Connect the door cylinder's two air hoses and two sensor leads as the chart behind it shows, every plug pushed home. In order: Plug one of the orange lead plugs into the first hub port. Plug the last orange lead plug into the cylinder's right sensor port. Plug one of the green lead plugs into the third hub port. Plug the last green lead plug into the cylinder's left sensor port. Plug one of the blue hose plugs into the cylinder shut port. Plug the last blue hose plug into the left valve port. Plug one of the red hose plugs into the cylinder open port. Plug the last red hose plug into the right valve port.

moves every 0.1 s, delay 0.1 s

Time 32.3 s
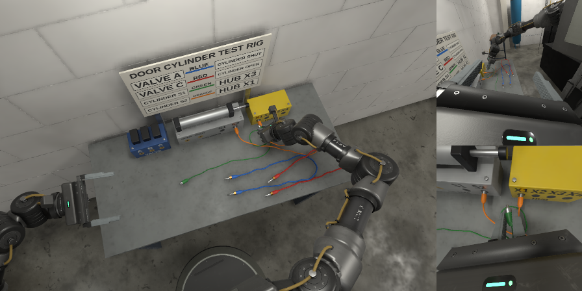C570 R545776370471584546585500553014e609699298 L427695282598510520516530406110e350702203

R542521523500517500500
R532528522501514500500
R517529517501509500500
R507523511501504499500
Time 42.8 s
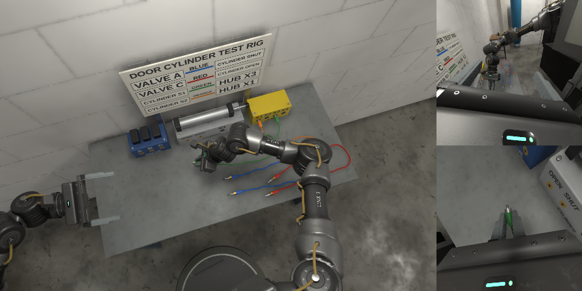C570 R475776332449586508515500599014e570710313 L427695282598510520516530406110e350702204

R517498516500520500500
R517499515500520500500
R518499516500520500500
R519500517500520500500
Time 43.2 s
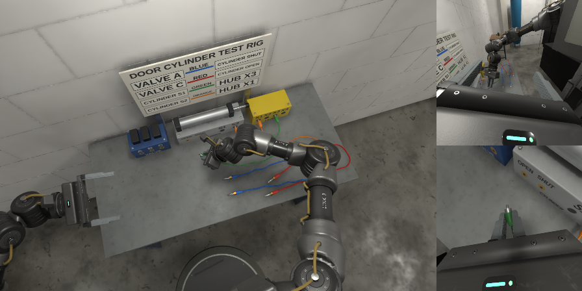C570 R482775339454586522543500590014e575710312 L427695282598510520516530406110e350702204

R519501517500520500500
R519502516501520500500
R519503516501520500500
R519505517500521500500
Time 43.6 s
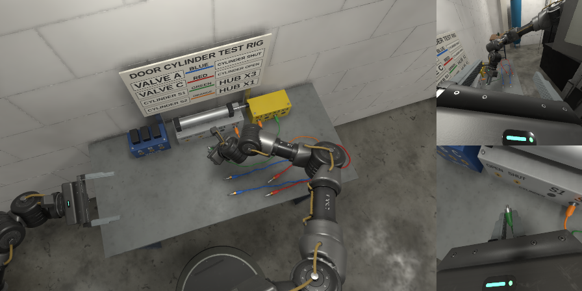C570 R490776346461586534566500575014e578711311 L427695282598510520516530406110e350702204

R519506519500521500500
R518509519500520499500
R518512519500520499500
R516518519500520500500
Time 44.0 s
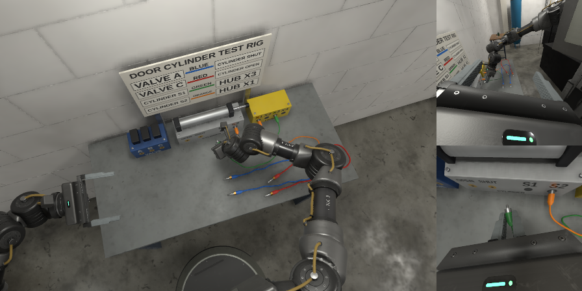C570 R497779354473586544585500552014e577712310 L427695282598510520516530406110e350702204

R513523518500519500500
R508524515501513500500
R503521511501507500500
R501513506
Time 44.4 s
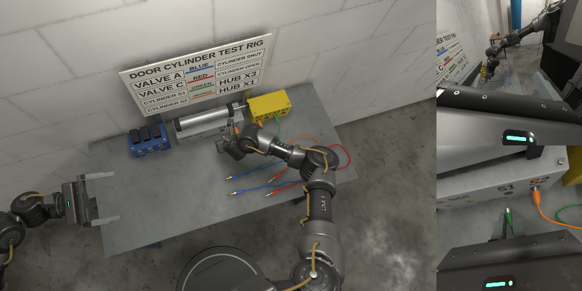C570 R502788361484586549595500531014e573717309 L427695282598510520516530406110e350702204

R500504502
hold
hold
hold
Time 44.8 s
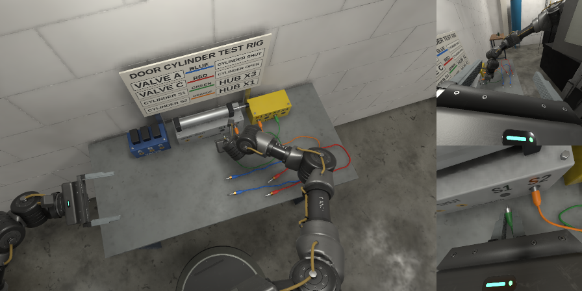C570 R502790362484586549595500530014e573717309 L427695282598510520516530406110e350702204

R499500503
R498500507499500499500
R497499509
R496499509
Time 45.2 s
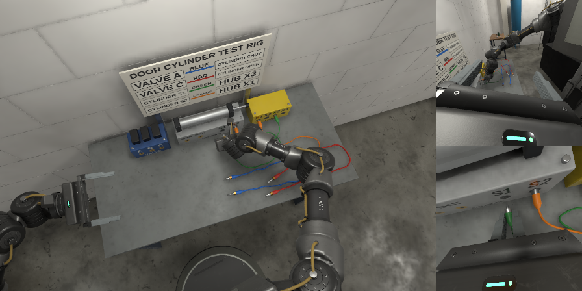C570 R501790364485586548595500530014e571717310 L427695282598510520516530406110e350702204

R497500508
R498500507
R498500507
R498499508
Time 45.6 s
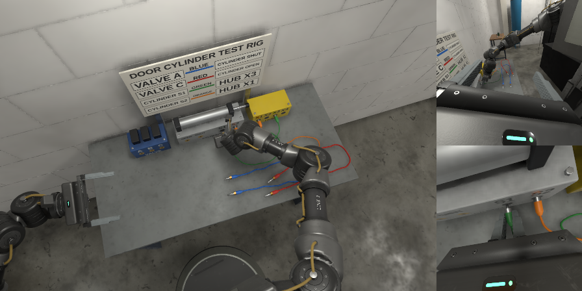C570 R500790367485586548595499530014e569716311 L427695282598510520516530406110e350702204

R497500509
R497500510
R497500511
R496500511
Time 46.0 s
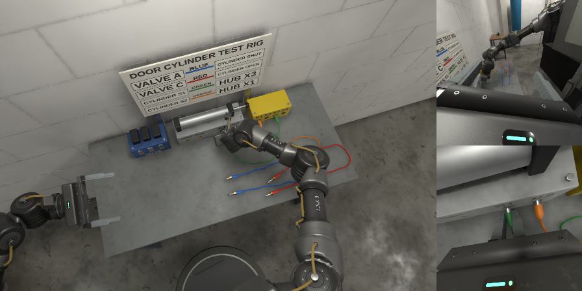C570 R500790369485587548595499531014e567716311 L427695281598510520516530406110e350702204

R497500509
hold
hold
hold
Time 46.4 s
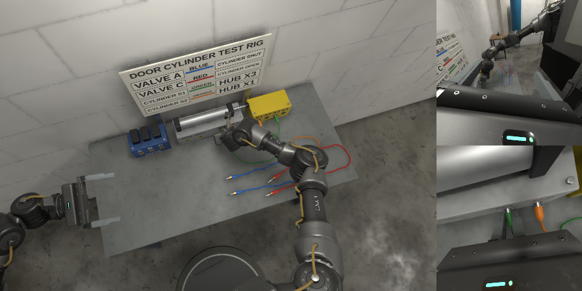C570 R500790369486587547595499531014e566716311 L427694281598510520516530406110e350702204

R499500503
R500500499
R500500498502500501500 L499501502
R500500498
